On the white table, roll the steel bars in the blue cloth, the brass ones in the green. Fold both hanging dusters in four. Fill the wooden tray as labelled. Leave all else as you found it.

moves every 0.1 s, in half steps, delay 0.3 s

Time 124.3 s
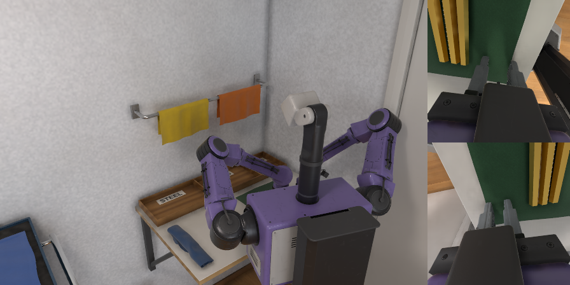C527 R593750575500600500444500583021e646638544 L560750552501600499556499417035e492652526

R500510500 L500510500
R500512500 L500512500
R500510500 L500510500
hold
hold
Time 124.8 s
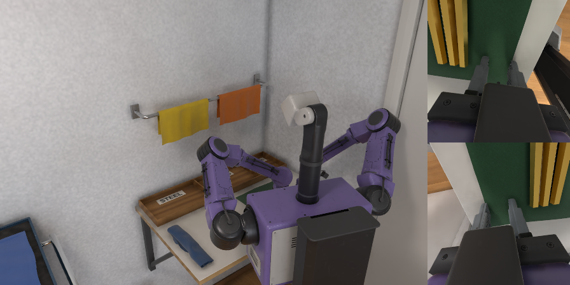C527 R593751575500600500444500583033e645638544 L560751552501600499556499417035e493652526

R500508500
R500508500497500500500
L500508500500500500500
hold
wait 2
R499508502500500500497 L499508502499500502497
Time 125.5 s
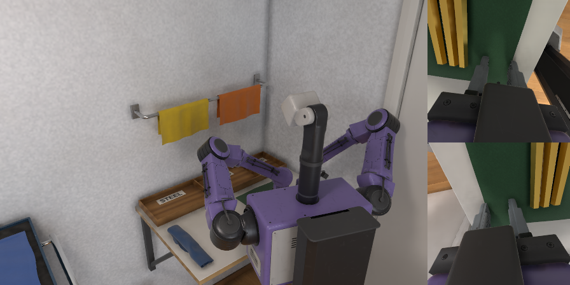C527 R593751575500600500444501583033e645639545 L560751552501600500556500417035e493652526

R498508503 L498508503
R499508504500500500497 L498508503500500500497
R499508504 L496508505500500500500
R498508506498500499497 L496508505500500500497
L495508506
R498508506500500500497 L495508506500500500497
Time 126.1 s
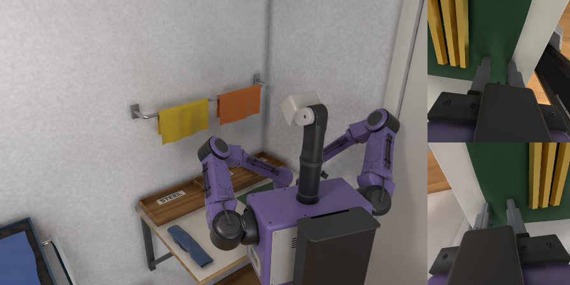C527 R592751575500600500444500583028e645639545 L560751553501600500557500417029e493652526

R498508506
R498508506499500502497 L495508506500500500497
R497508508 L495508506
R498508506498500499497 L495508506499500502497
R498508506 L495508506
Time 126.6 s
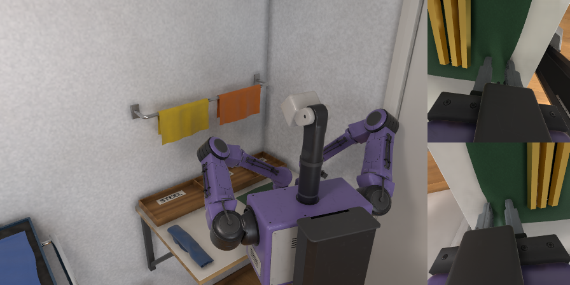C527 R592751576500600500443500582021e644639545 L559751553501600500557500418023e493653526

R498508506500500500497 L495508506500500500497
R497508508 L495508506
R498508506499500502497 L495508506500500500497
R498508506 L495508506
R498508506500500500497 L495508506499500502497
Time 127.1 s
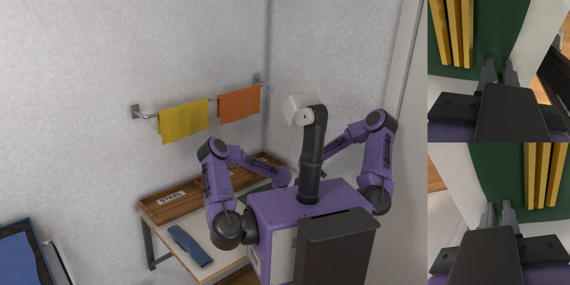C527 R591751577501600500443501582016e644639546 L559751554501600500557499418017e492653526

hold
R499508504500500500497 L496508505500500500497
hold
L499508502500500500497
R500508503500502500497
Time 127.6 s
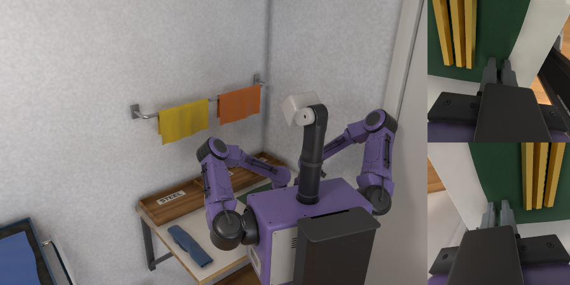C527 R591751577500600500443501582009e643639546 L558751555501600500557499418010e492653526

hold
L497508500
R500508503500500500500
hold
hold
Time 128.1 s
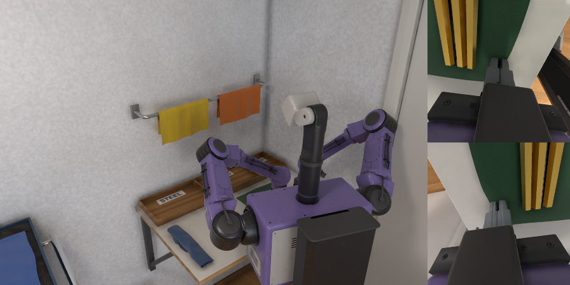C527 R591751577500600500443501582004e643639546 L558751555501600500557499418006e492653526

R500504503498500499500 L499502502497500500500
R502496504495500496500 L499494502494500498500
R501486506492500494500 L498486503491500495500
R499478504491500493500 L496480505491500493495
R496474505491500493500 L495476503491500493500
R495476506489500491495 L493476505489500491500e473514502
R493478509489500491500 L494478508488500493500e473518502
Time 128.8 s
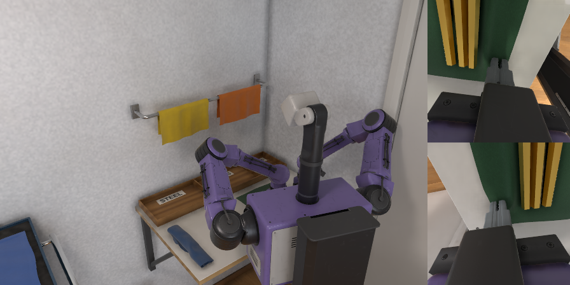C527 R591750578503600496443505582003e643639546 L558750555503600496557495418002e490653526

R493480512485500490500 L493480512485500490500e472522503
R490482515483500489500 L489482514483500489500
R487482520481500488500 L485482519481500488500
R484482523481500485500 L483484522480500487500
R479484527480500484500 L481486528478500486500
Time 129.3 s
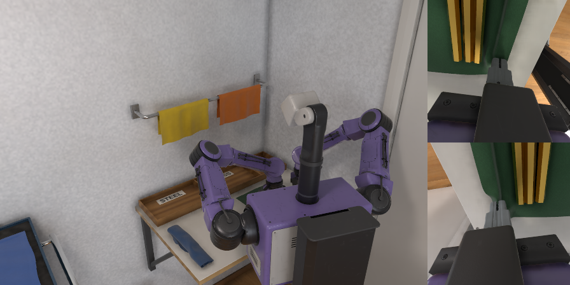C527 R589745580510598486444517581002e639640548 L556745557510598486556483419002e485657526

R479488530480500484500 L479490530478500486500
R479496530478500486500 L479494530478500486500
R481502528478500486500 L481500528478500486500
R481508524478500486500 L482506526480500484500
R483512522481500485500 L484512523481500485500
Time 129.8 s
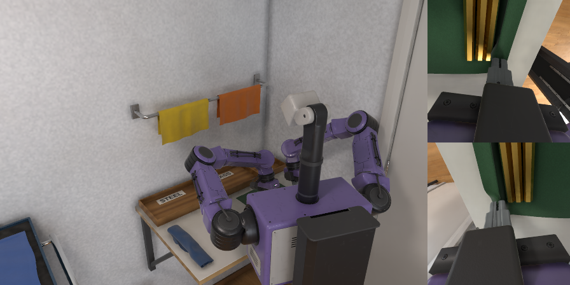C527 R586742585519594473447533578002e627644553 L552742563519594473553467422002e481663528

R487512520483500486500 L485514519483500486500
R489512517486500489500 L488512516483500489500
R492510514487500490500 L490510513486500492500
R493508509491500493500 L494508511489500494500
R494508508492500494500 L494508508492500494500
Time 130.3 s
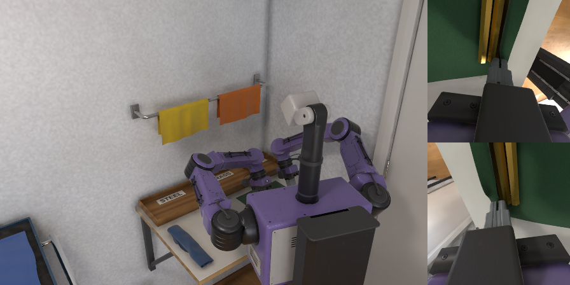C527 R582744590529587459451550571002e616653558 L549744568529587459549450428002e480671529

R495506506492500494500 L495506506494500495500
R497506508494500495500 L495506506494500495500
R498504506495500496500 L498504503492500497500
R499502504497500498500
L500500500498500499500
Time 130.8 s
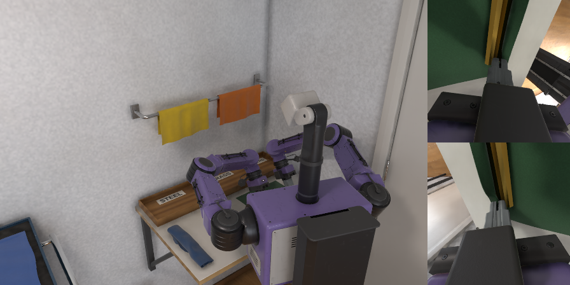C527 R581745592532583454453556568002e610659560 L548745569532583455547445431002e481675530

R500500500
hold
hold
R500500500500500500522 L499500502500500500522
hold
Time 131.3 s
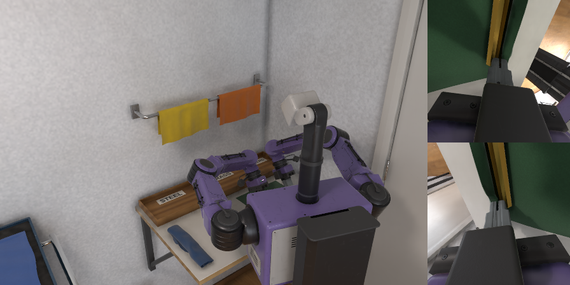C527 R581746592533582453454557568002e609660560 L548746569533582453546443432002e482676531

L500500500
hold
hold
R499498502502500501500 L499498502502500501500
R498496503503500502500 L498496503
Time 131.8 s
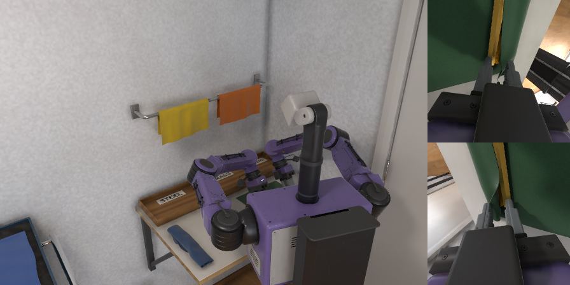C527 R581746592533582453454557568024e609660561 L548746570533582453546443432024e482676531

R496494505 L496494505503500502500
R495492506505500504500 L495492506505500504500
R494490508508500506500 L494490508509500507500
R490488513517500511500 L490488513514500511500e494482495
R488484519523500516500 L486486517523500516500
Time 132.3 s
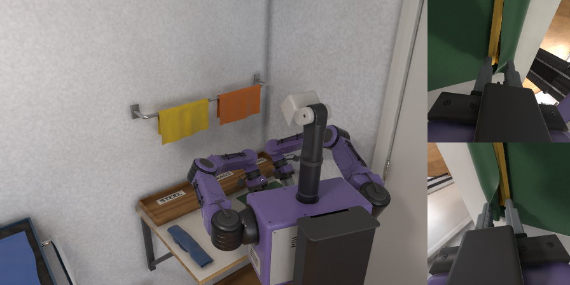C527 R580745593532583454453556569024e609660560 L547745570532583455547444431024e482675530

R484482523528500519500 L484482523528500519500
R482480526530500521500 L482478526530500521500
R482480526526500518500 L482478526526500518500
R483480525523500516500 L483480525523500516500
R485484519517500514500 L487484520519500512500
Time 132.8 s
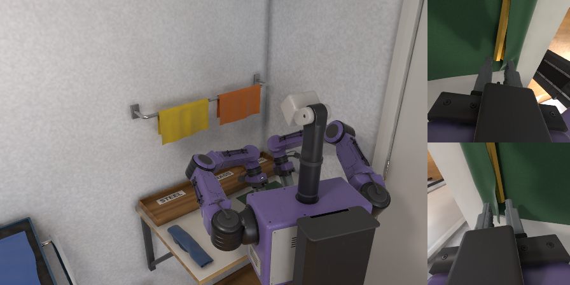C527 R578742597523592468448539576024e614653558 L544742574522592468552461424024e481669529

R490490513
R496496505505500504500 L496496505
hold
hold
hold
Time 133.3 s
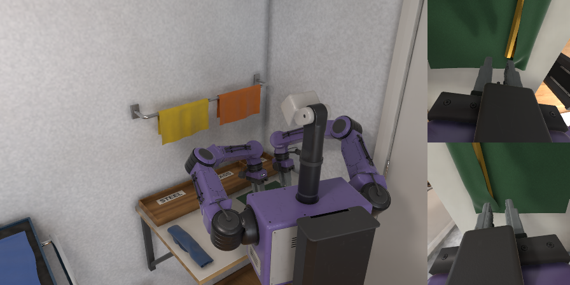C527 R575739600515597479445526580024e618649557 L542739578515597479555474420024e481663528

L517502485505500504482
L535506472511500509500
L549510460516500512500
L552512457520500513500e524468496
L546516460522500514500
L539518467522500514500
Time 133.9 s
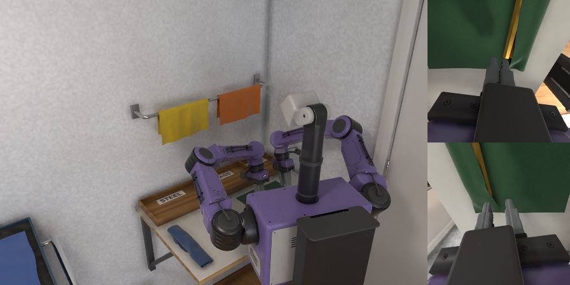C527 R575739600515597479445526580024e618649556 L545740575512598482555478420001e483661527

L529520477519500512500
L519522482514500508500
L511522489508500506500
L507520495506502505500
hold
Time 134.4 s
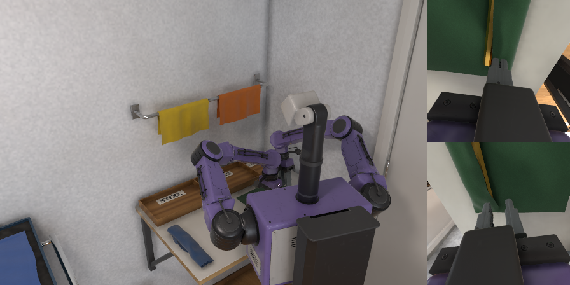C527 R575739600515597479445526580024e618649556 L554744568502600497557497418001e489655527

hold
hold
hold
L498504499
L500506500
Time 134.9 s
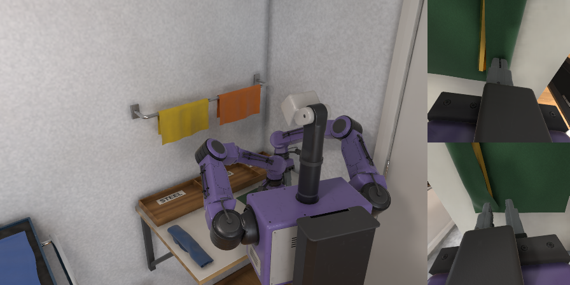C527 R575739600515597479445526580024e618649556 L555746567500600500556500417001e491655527

L500510500
L500508500
hold
hold
hold
L499502502
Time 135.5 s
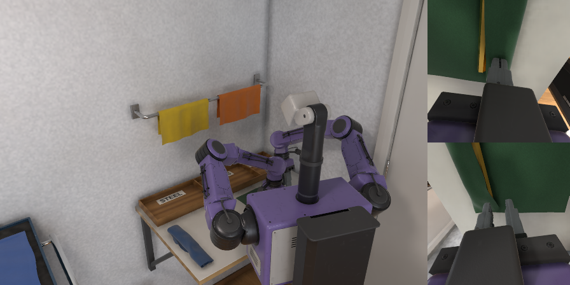C527 R575739600515597479445526580024e618649556 L555748567500600500556500417001e491655527

L496502505
L493502509
L491500511
L490502513
L493500512
L493498512
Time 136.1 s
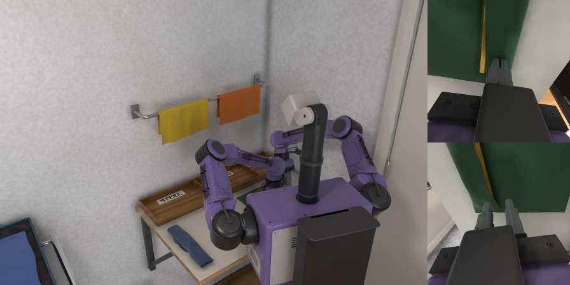C527 R575739600515597479445526580024e618649556 L554748568500600500556500417001e491656527

L493494512
L494488508
L495484506
L498480503e492496497
L499484502
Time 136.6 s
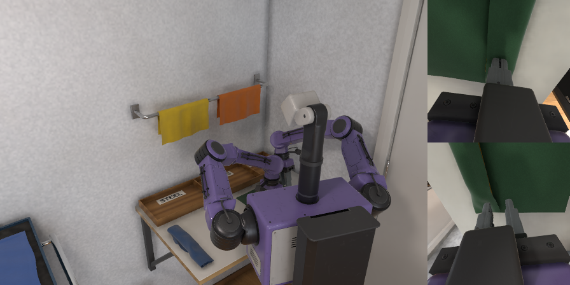C527 R575739600515597479445526580024e618649556 L552747571500600500556500417001e490656527

L499488502
hold
hold
hold
R488502516503500502510 L477500523500498500533
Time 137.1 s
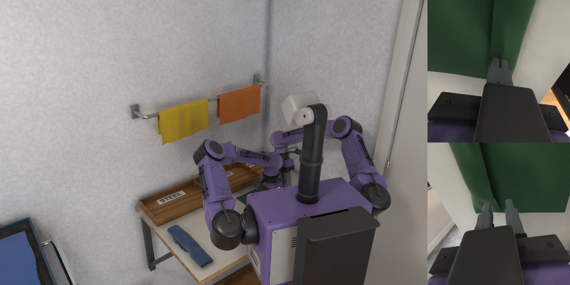C527 R575739600515597479445526580024e618649556 L552744571500600500556500417001e489655527

R476504534508500506500 L454500545498498499500
R465508548511500509500e485528513 L434500568
R461510553514500508500 L429502574497500498500
R461512553515500510500 L430500572e477534507
R465514551517500511500 L435500566
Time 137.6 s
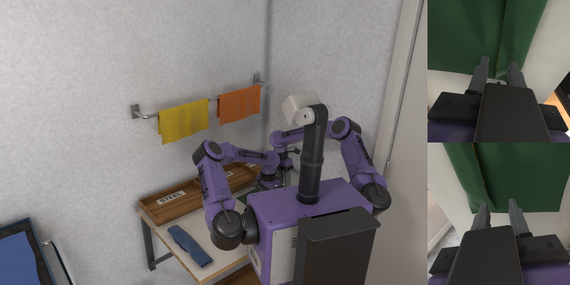C527 R571740605512598483445521581034e616651557 L545744578501600499557499418034e487657527

R467516548519500512500 L442498561498500499500
R469520542519500512500 L448500556
R474522536515500510500 L460504548
R481524528511500509500 L470510538
R486524522508500506500 L479518527503500502500
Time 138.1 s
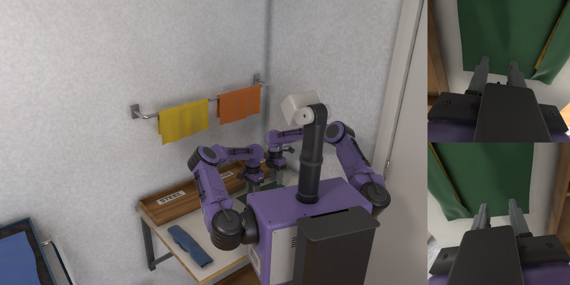C527 R565743615505600493444509582034e613656560 L533744591502600498557497418034e484663529

R490526515506500505500 L487522520
R493524509505500504500 L492526514
R496522505505500504500 L495526509503500502500
R498516503503500502500 L496518505
hold
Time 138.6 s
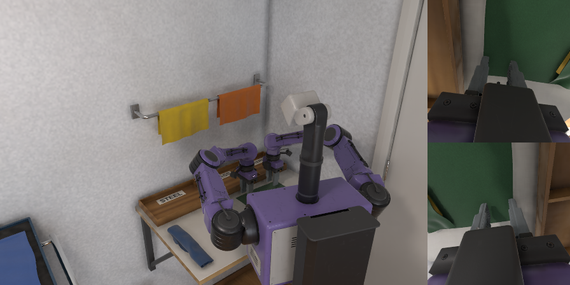C527 R561748619500600499444501583034e611660561 L528748597501600499557498418034e485667530

hold
hold
hold
R500504500 L500504500
R500508500 L500510500
R500512500 L500514500
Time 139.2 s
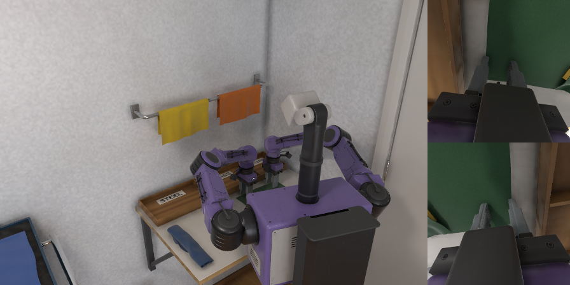C527 R561750620500600500444500583034e611661561 L528750597500600500557500418034e485668530

R500514500 L500514500
hold
L500508500
hold
hold
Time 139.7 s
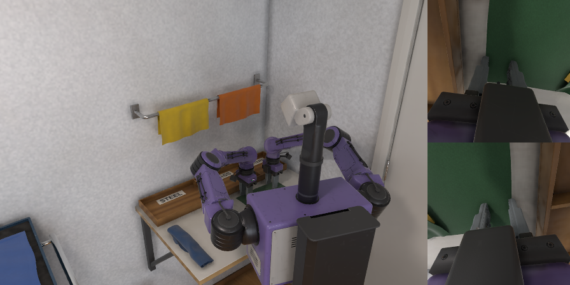C527 R561751620500600501444499583034e611662561 L528751597500600500557500418034e486669531

R501508498498500499497 L501508498500500500497e493508499
L501508498500500500496
R502508497500500500497 L502508497
R502508497 L502508497498500499497
R504508495500500500497 L504508495
R504508495 L502508497498500499497
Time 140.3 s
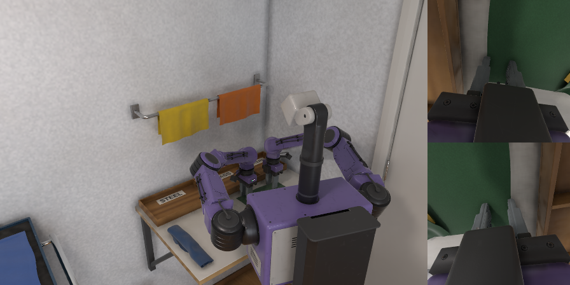C527 R561751619500600500444500583029e611662561 L528751597500600501557501418030e485670531

R504508495498500499497 L502508497
L502508497500500500497
R504508495498500499497 L504508495
L504508495500500500497
R505508497498500499497
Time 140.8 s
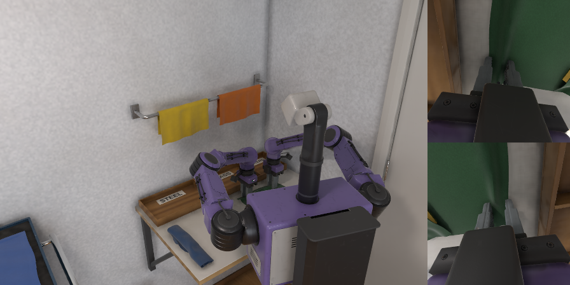C527 R562751619500600501444499583021e611661561 L529751596500600500557500418021e485669530

R505508497 L502508497498500499497
R505508497499500502497 L502508497
R505508497 L502508497498500499497
R504508495500500500497 L504508495
R504508495498500499500 L502508497500500500497
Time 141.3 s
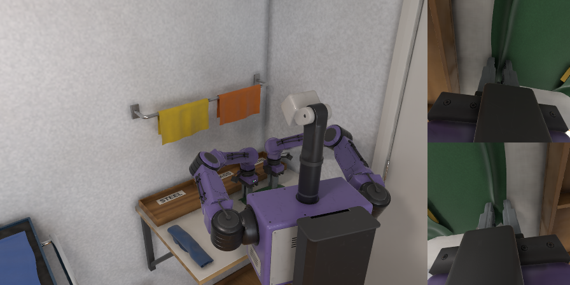C527 R562751618500600501443499582015e612660561 L529751595500600500557500418013e484669530

R502508497498500499497
L500508497500500500497
R503508500498500499497
L500508500497500500497
R502508501498500499497
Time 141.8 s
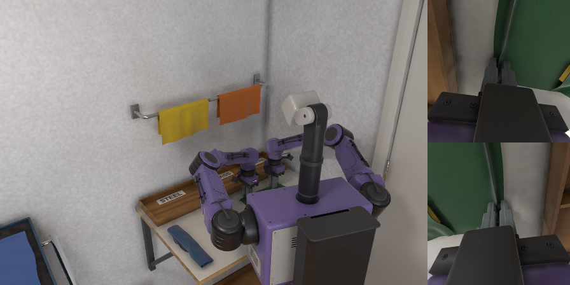C527 R563751617500600501443499582004e613659561 L530751595500600501557501418005e484669530

L499508502
hold
hold
L499508502500500500508
R502506501 L499506502500500500490
R503498500 L500498500
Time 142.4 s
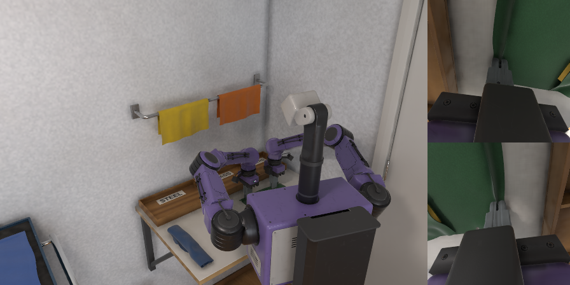C527 R563751617500600500443500582002e613659561 L530751595500600500557500418002e485669530

R502490497 L501490498
R505482494 L502482494
R507474491 L505474491
R508468486 L507468488
R510466485 L510466485
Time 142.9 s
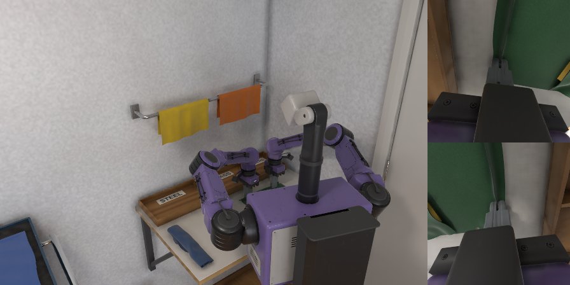C527 R563750617500600500443500582002e613658560 L530750594500600500557500418002e484668530

R514462483502500501500 L512462481502500501500
R517460478503500502500 L516458477503500502500
R522454469505500504500 L522452469505500504500
R528450461505500504500e551450471 L528450461505500504500e496458482
R531450453505500504500e557448466 L531452453506500505500e498456480
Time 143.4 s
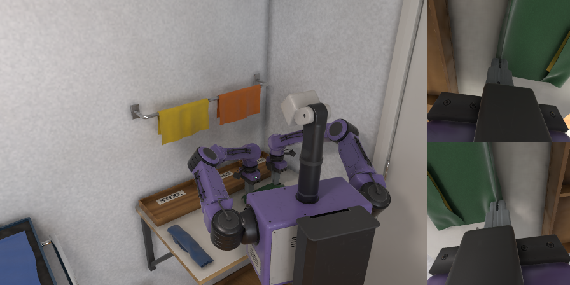C527 R565743614499600501443499582002e617651558 L532743592500600501557501418002e483662528

R535456449506500505500 L535456449506500505500
R539462444506500505500 L539462444508500506500
R544470438508500506500 L544470438508500506500
R549478431508500506500 L547478430508500506500
R551488425511500506500 L551488425509500507500e525458481
